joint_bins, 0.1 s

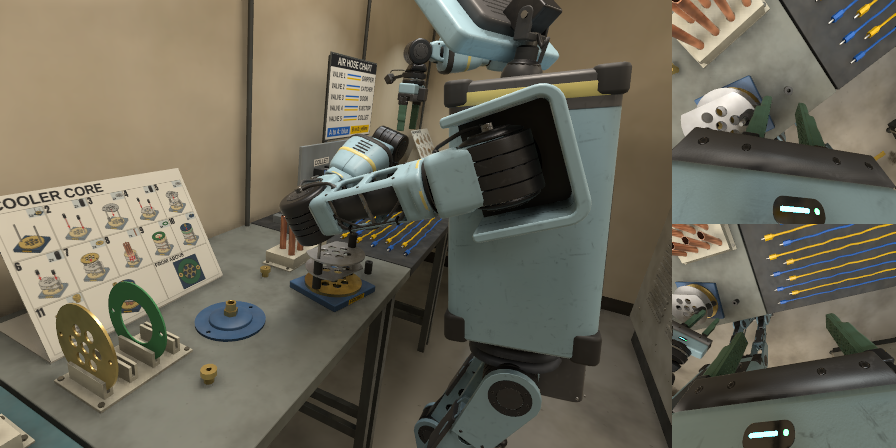R joints 4 128 21 114 129 -86 31, 339 -369 405, 0 0 -100, 0 -100 0, 110. L joints 74 0 -73 111 54 -100 47, 325 -114 185, 21 -26 -94, -78 -63 0, 34. Torso joints 507. Base. Camera -27 836 493, 41 -85 -32, -89 -46 9

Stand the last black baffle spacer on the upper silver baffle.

128 128 128 128 128 128 128 255 121 126 120 123 117 135 132 80 128 128 128 128
